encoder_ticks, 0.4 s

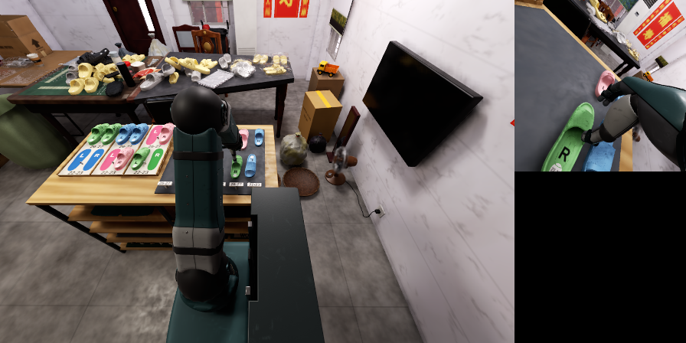R joints 93 32 111 -3 0, 47 -575 81, 0 -3 -100, -5 -100 3, 68, tips 15 5 124, 21 89 125, 4 89 125. Torso joints 599. Base. Head -90 50. Camera -60 96 746, 0 -64 -77, -100 0 0
3104,2417,3312,2019,2050,68,15,5,124,21,89,125,4,89,125,599,0,0,2048,1024,2617

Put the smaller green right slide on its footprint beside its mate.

3099,2468,3311,1969,2050,67,15,6,124,21,88,125,4,87,125,599,0,0,2048,1025,2617
